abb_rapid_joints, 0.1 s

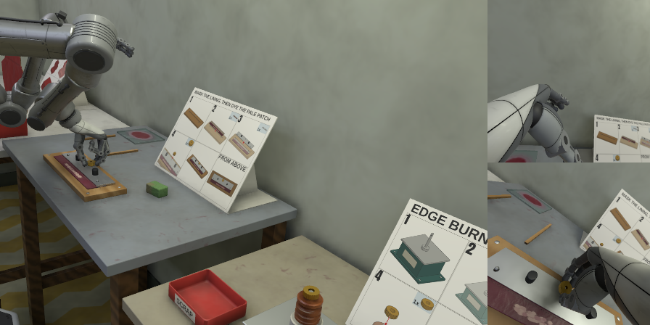R joints 86 46 -123 133 18 -70 128, 502 -89 45, -1 1 -100, 100 10 -1, 20, tips 15 32 134, 26 69 135, 6 67 135, -11 46 60. L joints 33 16 -11 133 19 -84 72, 639 111 347, 41 -73 -56, -91 -31 -26, 104, tips 9 10 133, 25 -112 135, 7 -113 135, -11 -113 131. Torso joints 772. Camera 199 -1450 558, 51 79 -34, 86 -51 9
T_ROB_R: MoveAbsJ [86.2,45.7,-123.0,132.8,17.6,-69.6,128.2], vmax, fine, tool0;
T_ROB_R: g_MoveTo 19.6;
T_ROB_R: Set_thumb [15.5,31.8,134.1];
T_ROB_R: Set_index [25.9,68.5,134.6];
T_ROB_R: Set_middle [6.2,66.7,134.8];
T_ROB_R: Set_ring [-10.7,46.1,60.3];
T_ROB_L: MoveAbsJ [33.0,16.4,-10.7,133.0,18.9,-83.6,71.6], vmax, fine, tool0;
T_ROB_L: g_MoveTo 103.7;
T_ROB_L: Set_thumb [8.8,9.9,133.1];
T_ROB_L: Set_index [24.9,-112.5,134.8];
T_ROB_L: Set_middle [6.5,-112.5,135.3];
T_ROB_L: Set_ring [-11.3,-113.2,131.3];
Set_torso [772.3];

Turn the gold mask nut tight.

T_ROB_R: MoveAbsJ [84.4,38.5,-115.3,132.4,35.9,-89.1,147.1], vmax, fine, tool0;
T_ROB_R: g_MoveTo 4.8;
T_ROB_R: Set_thumb [16.7,48.4,129.2];
T_ROB_R: Set_index [24.7,63.0,132.9];
T_ROB_R: Set_middle [6.1,62.3,133.1];
T_ROB_R: Set_ring [-10.7,45.7,60.6];
T_ROB_L: MoveAbsJ [33.2,16.4,-10.7,132.9,19.0,-83.7,71.6], vmax, fine, tool0;
Set_torso [771.1];
